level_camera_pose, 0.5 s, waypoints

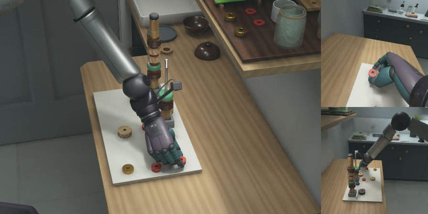R 62 1032 1081, 49 87 3, 7 0 -100, 14, tips 15 25 125, 15 65 127, 6 44 74, -10 40 66, -22 39 59. Base. Camera 1061, 0 62 79, 100 -1 0
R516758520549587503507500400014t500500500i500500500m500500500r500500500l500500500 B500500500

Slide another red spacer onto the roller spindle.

R514749522548587504507500400000t501510497i501488497m500500495r500500495l501502495
